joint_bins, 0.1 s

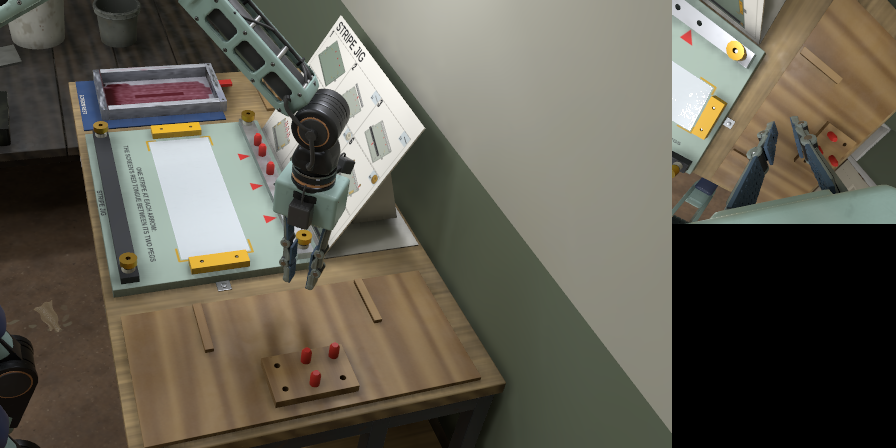R joints 2 52 -25 85 26 50 93, 571 -177 100, -1 0 -100, 78 -62 -1, 26. Torso joints 428. Base. Camera 241 -1023 943, 32 71 -63, 94 -32 12

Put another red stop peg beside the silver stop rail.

138 131 128 122 128 131 120 47 128 128 128 128
